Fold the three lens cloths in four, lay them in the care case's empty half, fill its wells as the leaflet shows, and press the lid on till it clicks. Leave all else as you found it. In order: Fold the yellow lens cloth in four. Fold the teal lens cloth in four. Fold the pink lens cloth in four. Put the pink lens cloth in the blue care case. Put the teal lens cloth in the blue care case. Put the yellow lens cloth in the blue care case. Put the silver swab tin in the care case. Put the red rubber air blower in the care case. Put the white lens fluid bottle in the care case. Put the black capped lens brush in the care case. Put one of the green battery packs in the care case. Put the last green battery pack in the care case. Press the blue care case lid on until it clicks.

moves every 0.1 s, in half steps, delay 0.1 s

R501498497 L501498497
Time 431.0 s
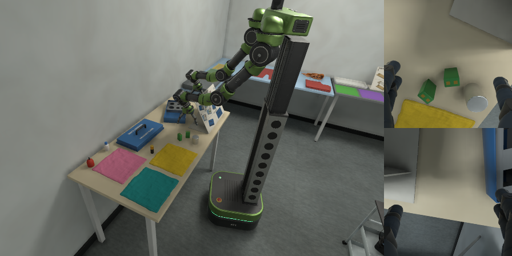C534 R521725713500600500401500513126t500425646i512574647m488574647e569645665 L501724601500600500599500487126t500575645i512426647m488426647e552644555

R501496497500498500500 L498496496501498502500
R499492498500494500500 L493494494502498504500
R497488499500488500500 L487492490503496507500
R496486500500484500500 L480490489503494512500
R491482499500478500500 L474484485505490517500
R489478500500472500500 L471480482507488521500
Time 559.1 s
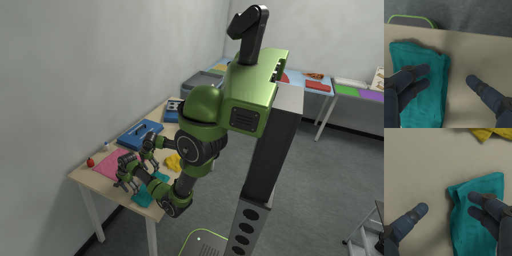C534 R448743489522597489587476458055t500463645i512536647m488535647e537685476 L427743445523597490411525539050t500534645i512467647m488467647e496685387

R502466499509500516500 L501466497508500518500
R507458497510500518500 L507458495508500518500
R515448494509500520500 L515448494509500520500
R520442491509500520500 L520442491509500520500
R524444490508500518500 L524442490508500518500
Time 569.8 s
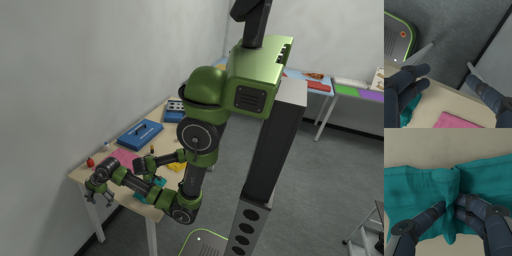C534 R452748459499600500459500409004t500492647i512514648m488513647e525668464 L407713403500600500400500505050t500534645i512467647m488467647e505674375

R505506502i500499499m500493499
Rt500515493i500490496m500490496
Rt500526487i500482492m500483492
R505504502t500533479i500475488m500477487
hold
hold
hold
R504506500
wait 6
R505504502
hold
R505506502
hold
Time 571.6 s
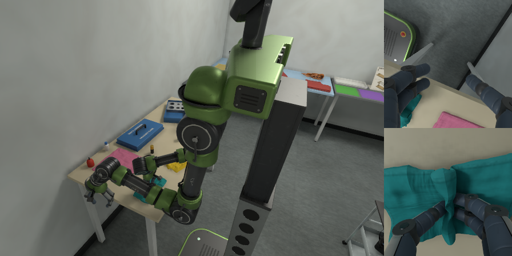C534 R452749459499600500459500409002t500493646i512513647m488512647e525668464 L407713403500600500400500505050t500534645i512467647m488467647e505675375

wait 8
R505500502
R505494502
R506484504499502498500
R506476504
R506466504
R507460506
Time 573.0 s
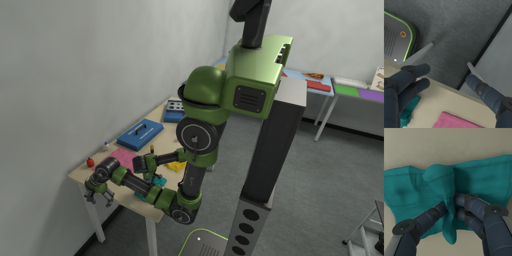C534 R453745460500600500458500409001t500494645i512513647m488512647e527669464 L407713403500600500400500505050t500534645i512467647m488467647e505675375

R509454507502498499500
R510452509502496499500
R512450508500492500500
R515450509500486500500
R517452510500478500500
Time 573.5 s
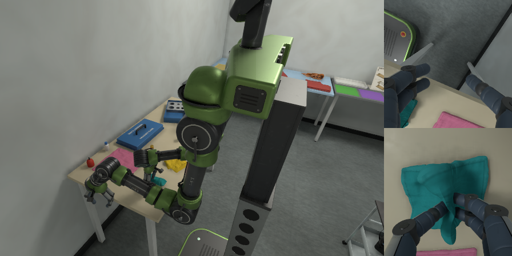C534 R455734462500600500463500407001t500494645i512513647m488512647e531671466 L407713403500600500400500505050t500534645i512467647m488467647e505675375

R519454509500474500500t500530481
R520458511500470500500
R522464510500468500500
R524470510497468499500
R523472508496468500500
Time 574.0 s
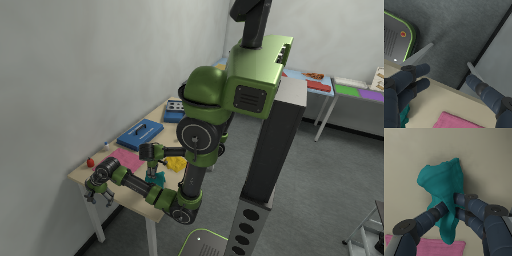C534 R459726463500600499483499401001t500495645i512513647m488512647e539673468 L407713403500600500400500505050t500534645i512467647m488467647e505675375

R523476508496468500500
R523478508496468500500
R524482505496468500500
R524484505496468500500
R523484503496468500500
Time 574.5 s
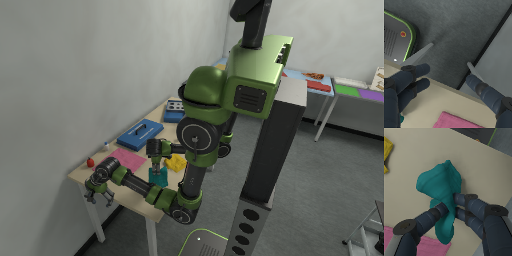C534 R463721465501600496508496400000t500495645i512513647m488512647e547674470 L407713403500600500400500505050t500534645i512467647m488467647e505675375

R526486504496468502500
R525490502496466502500
R528494503497466499500
R529496501497468499500m500475488
R530496500498468501500
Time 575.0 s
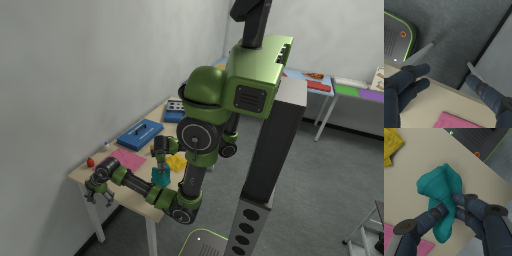C534 R469719465503600494532493406000t500496645i512512647m488512647e556675472 L407713403500600500400500505050t500534645i512467647m488467647e505675375

R532498499498468501500
R532498499500468500500
R534500498500468500500
R536500498500468500500
R537500495497466499500
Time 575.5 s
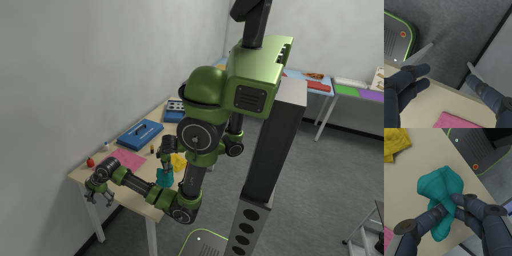C534 R476719465505600494556493418000t500496645i512511647m488511647e566675474 L407713403500600500400500505050t500534645i512467647m488467647e505675375

R539498494497466499500
R539498494498468501500
R541498494500468500500
R539500494500470500500
R538500492499470498500
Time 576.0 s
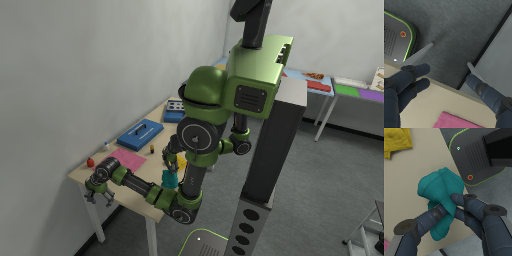C534 R484719464506600495573492432000t500496645i512511646m488511646e576673477 L407713403500600500400500505050t500534645i512467647m488467647e505674375

R532500493499474498500
R527498493498478501500
R523500497498484501500
R518500497500488500500
hold
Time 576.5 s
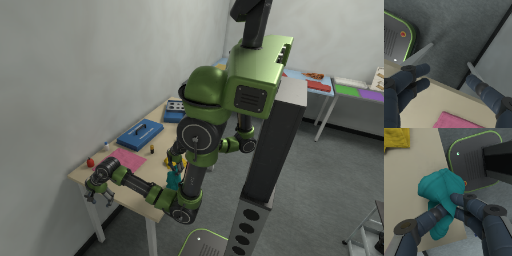C534 R490719463508600495583491445000t500496645i512511646m488511646e582672479 L407713403500600500400500505050t500534645i512467647m488467647e505674375

R506498498500496500500
hold
hold
hold
hold
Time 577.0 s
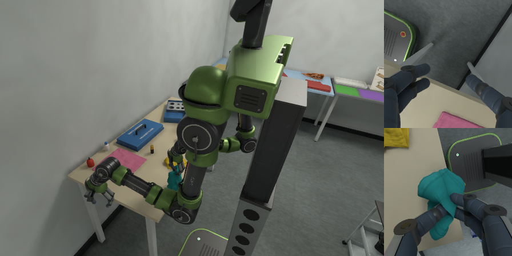C534 R490719463508600495584491446000t500496645i512511646m488511646e583672479 L407713403500600500400500505050t500534645i512467647m488467647e505674375

hold
hold
hold
hold
hold
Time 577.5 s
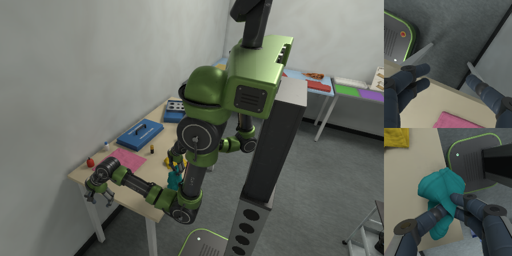C534 R490719463508600495584491446000t500496645i512511646m488511646e583672479 L407713403500600500400500505050t500534645i512467647m488467647e505674375

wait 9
R507500497
R513500495501498502500
R520500491501496502500
R526502489501494502500
R531504487502492504500
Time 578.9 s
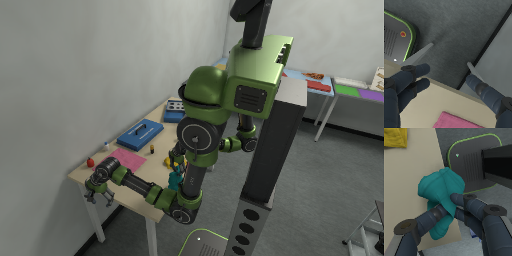C534 R493720461507600496585492448000t500496645i512511646m488511646e585671481 L407713403500600500400500505050t500534645i512467647m488467647e505674375

R536506482502492504500
R542510480502490504500
R542516480501490502500
R540524483501492502500
R535530485501494502500
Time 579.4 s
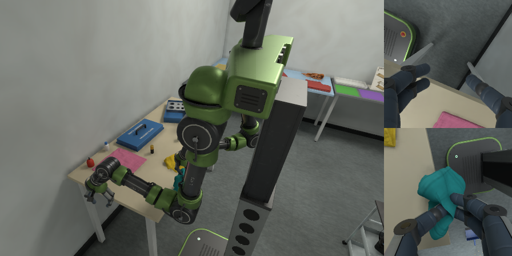C534 R501722458505600497588494453000t500496645i512511646m488511646e591668488 L407713403500600500400500505050t500534645i512467647m488467647e505674375

R524538490
R513546495499496498500
R506550498
R502550499498500496500
R500550500497500497500
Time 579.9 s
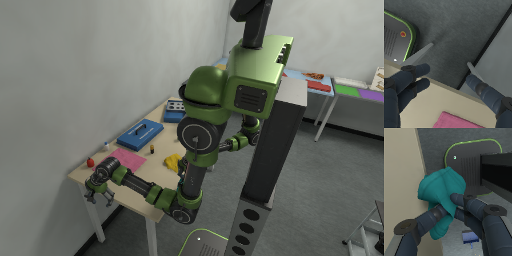C534 R503733457507600497589493455000t500496645i512511646m488511646e592667490 L407713403500600500400500505050t500534645i512467647m488467647e505674375

R498548501496500495500 L502498499
R487542505495500493500
R474534511496500491500
R465526515495500489500
R460520519495500489500
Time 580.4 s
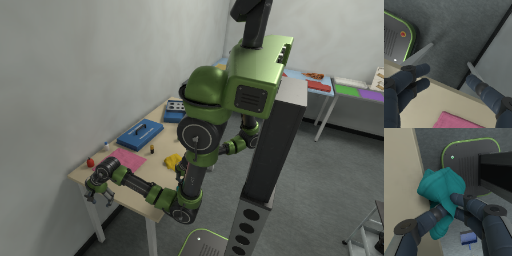C534 R500741458512599494588486455000t500496645i512511646m488511646e588670484 L407713403500600500400500505050t500534645i512467647m488467647e505674375

R457516521495500489500
R457514521494500492500
R457510521494500492500
R457508521496500491500
R455506521497500493500
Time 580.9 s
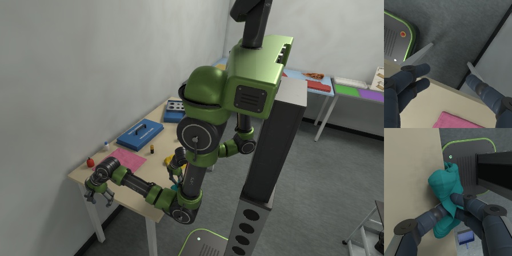C534 R489745463521597489587477456000t500497645i512511646m488511646e578673476 L407713403500600500400500505050t500534645i512467647m488467647e505674375

R455504521497500493500
R453504522497500493500
R453502522497500493500
R455502521497500493500
R455502521498500494500
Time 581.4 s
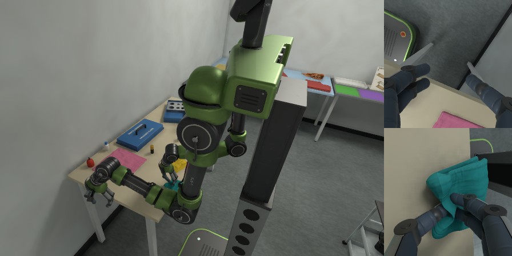C534 R480746467526596487585471457000t500497644i512511646m488511647e566675473 L407713403500600500400500505050t500534645i512467647m488467647e505674375

R455502521497500493500
R455502521497500493500
R455502521497500493500
R455502521497500493500
R455502521495498493500
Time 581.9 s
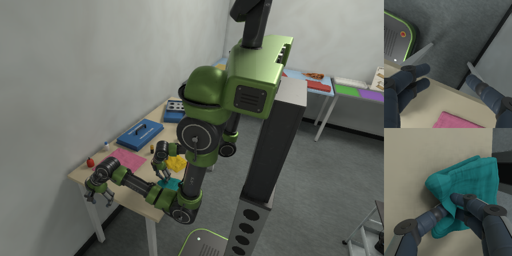C534 R470746472532594484583465457000t500497644i512511646m488511647e552675473 L407713403500600500400500505050t500534645i512467647m488467647e505674375

R455500521495500493500
R457500521497500493500
R460500519497500493500
R466500517497500493500
R471498514498500494500
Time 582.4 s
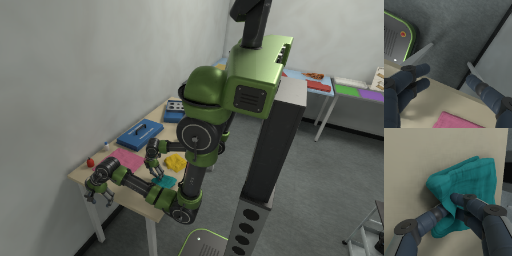C534 R460747476537591481581458459000t500497644i512511647m488511647e539673474 L407713403500600500400500505050t500534645i512467647m488467647e505675375

R479498511498500496500
R484498509
R491500504
hold
hold
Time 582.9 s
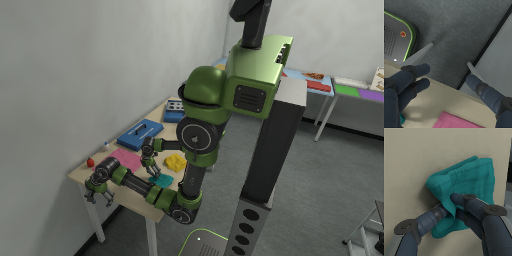C534 R457747478539590481580457459000t500497644i512511647m488511647e534671475 L407713403500600500400500505050t500534645i512467647m488467647e505675375

hold
R500498500499500498500t500527482i500478488m500477488 L504500505t500496500i500504500m500504500
R497496503t500515490i500487493m500486493 L506500508500502500500i500503500m500503500
R493494505498498501500t500492498i500504498m500504498 L508500514500504500500t500487497i500510498m500510498
R493494505500498504500t500475501i500516500m500516500 L509500520500506500500t500497499i500503499m500503499
R491492504502500506500t500473502i500519501m500519501 L511500526501506502500t500501500i500500501m500500501
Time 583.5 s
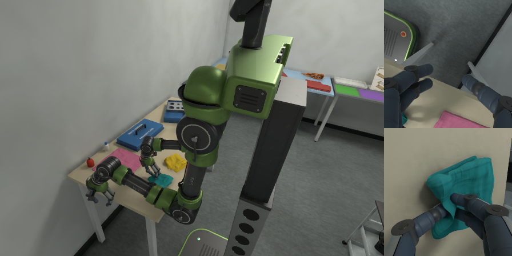C534 R455746479538590480581457460020t500482644i512519646m488519646e532671475 L408713406500600500400500507036t500526644i512473646m488473646e505675375

R491492504502500506500t500479502 L513500531501506502500t500505502i500497501m500497501
R491492504503500507500t500492500i500507500m500506500 L518500536500508500500
R492492506504500509500i500502500 L516502539500510500500
R492492506507500510500t500501500 L517502540500510500500
R489492505507500510500 L517502540500510500500
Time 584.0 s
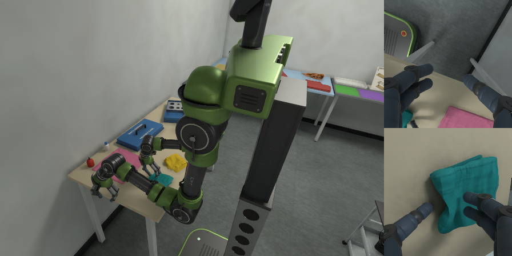C534 R452744480533593484583463459042t500470645i512529646m488529646e534671475 L411714414500600500401500514043t500530646i512471647m488471647e506675375

R489490505505500511500 L517502540500508500500
R491488504505500511500 L517502540500508500500
R493482505506500515500 L517502540502510499500
R497476503510500518500 L517502540502510499500
R498466501511500521500 L517502540500510500500
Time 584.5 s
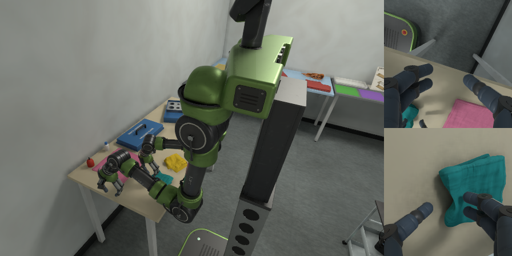C534 R450742481524596488586473457042t500470645i512529646m488529646e538672474 L414714422500600500402500520043t500531646i512471647m488471647e506674376

R500456500512500523500 L519502540500510500500
R502448499513500525500 L518502538500508500500
R504442500513500525500 L516502537500508500500
R504444498509500522500 L513500531501508502500
R504450498508500518500 L511500526
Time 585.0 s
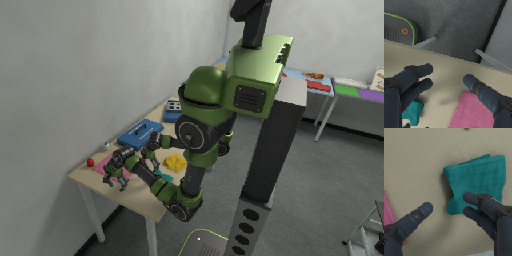C534 R450730481505600497589494456042t500470645i512529646m488529646e548674473 L418715431500600500404500527043t500531646i512471647m488471647e505674378

R504462498505500513500 L510500519500504500500
R504472498505500507500 L508500514
L506500508500502500500
R502492499501500502500
hold
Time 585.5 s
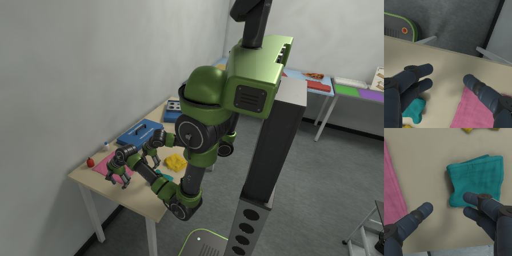C534 R450725481500600500590499456042t500470645i512529646m488529646e552675473 L419715433500600500404500528043t500531646i512471647m488471647e505674378

hold
L502498499
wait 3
L499500498
hold
hold
L502498499
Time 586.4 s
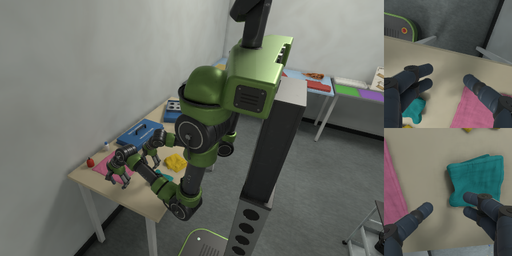C534 R450725481500600499590500456042t500470645i512529646m488529646e552675473 L418715433500600500404500528043t500531646i512471647m488471647e505674378

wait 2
B503497500
B513489500
B525479500
B533472499
R495506513 B535470499
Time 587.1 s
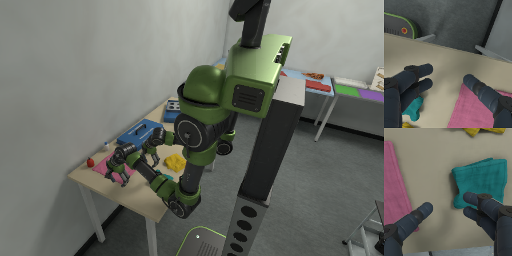C534 R446725491500600500590500455042t500470645i512529646m488529646e547675484 L414715443499600501404499528043t500530646i512471647m488471647e499674389

B531473499
B522482500
B509493500
hold
hold
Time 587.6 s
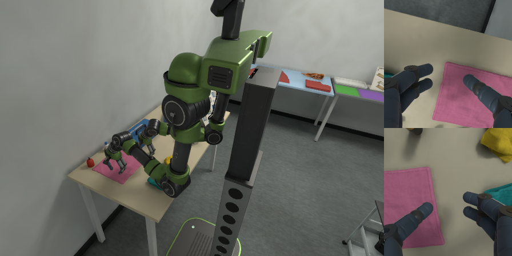C534 R439725504500600499589499455042t500470645i512529646m488529646e542675495 L408715457500600500404500529043t500530646i512471647m488471647e495674400

hold
hold
hold
hold
hold
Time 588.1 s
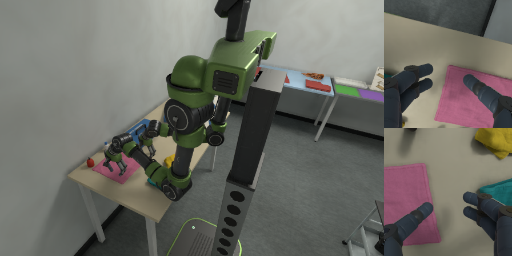C534 R439726503500600499589499455042t500470645i512529646m488529646e541675495 L408716456500600500404500529043t500530646i512471647m488471647e494674401

hold
hold
hold
hold
hold
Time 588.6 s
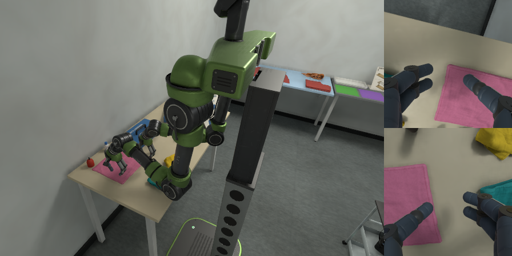C534 R440725503500600499589500455042t500470645i512529646m488529646e542675495 L408715456500600500404500529043t500530646i512471647m488471647e494674401

R495496504 L498498505
R490490507 L493498509500502500500
R481484512 L487496516
R473480518 L480496524500504500500
R462476527500498500500 L475496533500504500500
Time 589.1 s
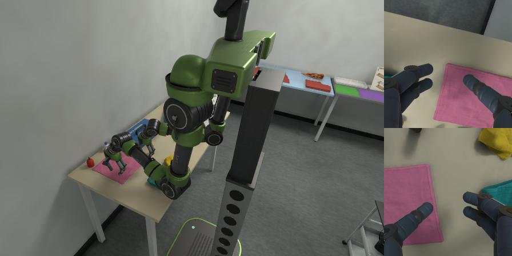C534 R437724505500600499589499455042t500470645i512529646m488529646e538674495 L406715458500600500404500530043t500530646i512471647m488471647e491674403

R453474533 L469496539500504500500
R446472536 L464496544500506500500
R442470538501498502500 L461494547500506500500
R441472540 L459494548500506500500
R440474543 L459492548500506500500
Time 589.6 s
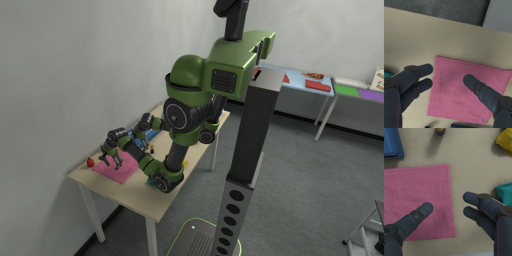C534 R426718512500600499590500456042t500470645i512529646m488529646e526672497 L398715467500600500406500533043t500530646i512471647m488471647e482671410

R438478544 L458494548501506502500
R438482544 L458494548501506502500
R440484543 L461494547500506500500
R444486541 L464494544502506499500
R452488536 L470494537
